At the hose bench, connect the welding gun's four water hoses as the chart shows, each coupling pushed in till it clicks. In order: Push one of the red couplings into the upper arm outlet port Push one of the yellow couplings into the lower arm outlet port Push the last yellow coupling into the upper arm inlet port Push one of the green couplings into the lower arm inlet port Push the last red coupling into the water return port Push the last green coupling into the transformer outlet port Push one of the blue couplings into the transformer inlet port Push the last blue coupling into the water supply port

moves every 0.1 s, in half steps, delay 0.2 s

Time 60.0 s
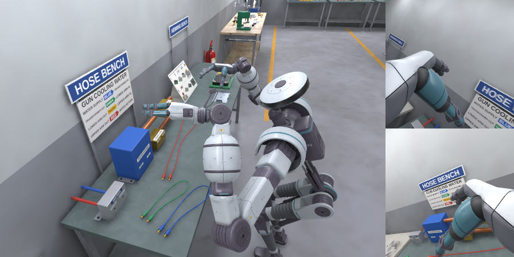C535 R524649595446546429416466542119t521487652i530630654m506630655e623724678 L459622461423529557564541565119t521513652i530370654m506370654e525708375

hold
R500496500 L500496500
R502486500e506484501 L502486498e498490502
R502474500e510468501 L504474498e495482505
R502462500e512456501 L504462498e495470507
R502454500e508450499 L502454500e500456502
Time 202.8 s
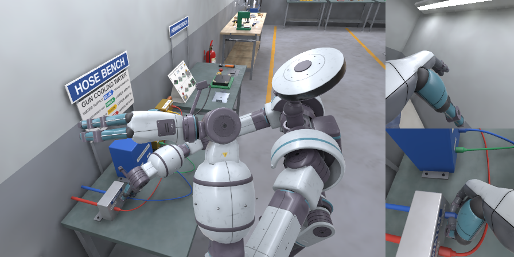C535 R398756458437575479534551579002t521542632i527572635m509555578e510700514 L448577365413528540549541577119t521514652i530370654m506370654e518674306

hold
hold
R490502503t503510496i502489495
R496500502t500501500i500499500e502508496
R498500500t500499500i500501500e502510496
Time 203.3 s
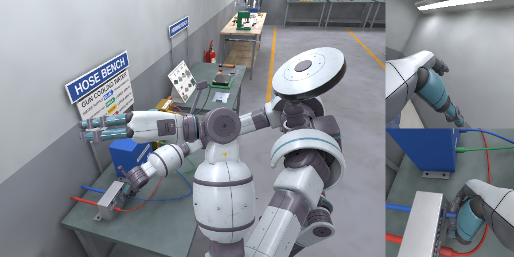C535 R397756458437575479534551579002t520542632i527572635m509555578e510700514 L447577365413528540549541577119t521514652i530370654m506370654e518674306

R500500500e500506496
R506502497t501500500e502510496
R513504491t505504500i500497499m500499514e506518497
R519506488t506512496i502489495m500499511e510524497
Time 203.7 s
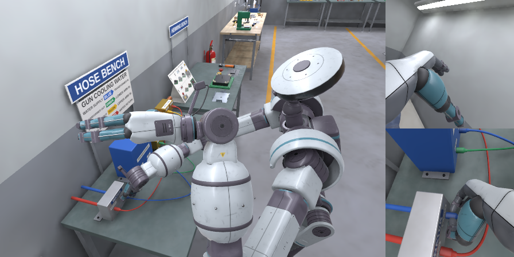C535 R398756458437575479534551579005t519540632i527574635m509555578e511702514 L446578365413528540549541577119t521514652i530370654m506370654e518674306

R521504490t505520492i503483491m500500505e510522497
Rt503522490i504481489m500500496e506514499
R511500493t502522489i504481489
Rm500500496
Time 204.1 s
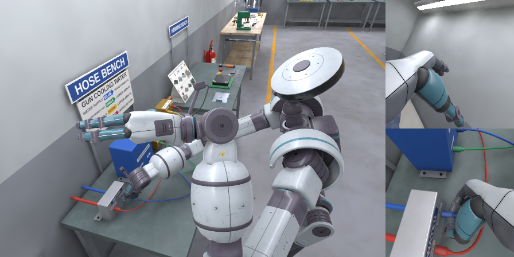C535 R400757457438575479534551579002t525542633i527573635m509554587e513705513 L446578365413529540549541577119t521514652i530370654m506370654e518674306

R508498495m500500496
R506500497m500500496
R502500498
R500500498m500501498e496494502
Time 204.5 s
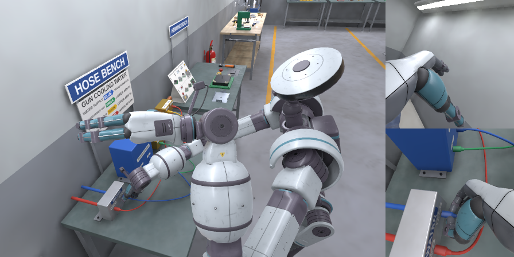C535 R400757457438575479534551579001t525542633i527573635m509554581e513705513 L446578365413529540549541577119t521514652i530370654m506370654e518674306

R498500500e494490501
R496498502
R494498501
R494500501502500500500
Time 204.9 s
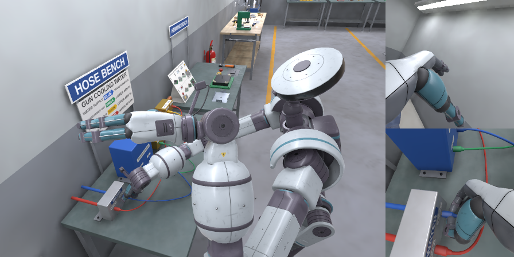C535 R400756457438575479534551579002t524542633i527573635m509555580e512704514 L447578365413528540549541577119t521514652i530370654m506370654e518674306

hold
hold
R498500500t503516492i503485492m500501499
Rt501506498i501494498m500500499
R498500500t500499500i500499500m500499500
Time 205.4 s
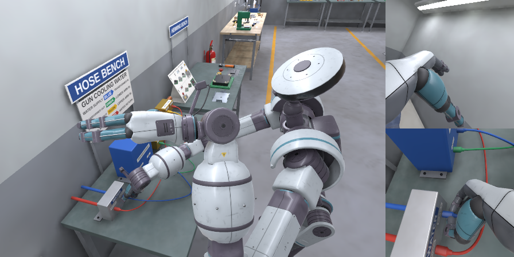C535 R400756457438575479534550580002t524542633i527573635m509555579e512704513 L447578365413528540549541577119t521514652i530370654m506370654e518674306

R500500500i500501500m500499501
R502500498t500499500
R502502496t501505498i501496498m500500513
R506502495t502513495i502488495m500500510
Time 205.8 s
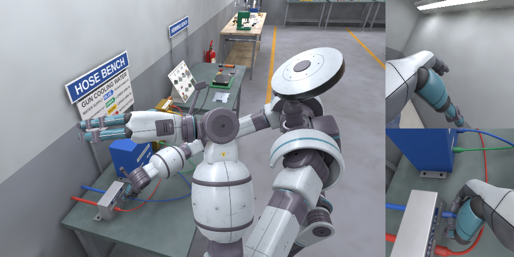C535 R400756457438575479534550580005t524540633i527575636m509555580e512704513 L447578365413528540549541577119t521514652i530370654m506370654e518674306

R508500495t503520491i504482490m500500504
R508500495t503522489i504480489m500500496e504512498
Rt502521489
Rm500500496
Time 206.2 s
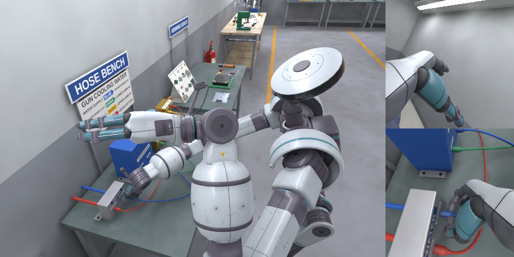C535 R401757456438576479534550580001t525543633i534573636m509554587e513705513 L446578365413529540549541577119t521514652i530370654m506370654e518674306

R504502498m500500496
R502502500m500500496
R500502502
R496502502m500501497e498492502
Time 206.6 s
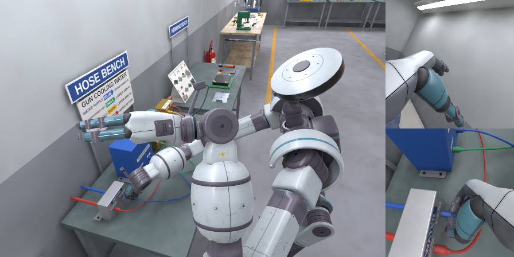C535 R401756456438575479534550580000t524543633i527573635m509554581e512706513 L447578365413528540549541577119t521514652i530370654m506370654e518674306

R494502503e496490502
R494502503
R492502505
hold
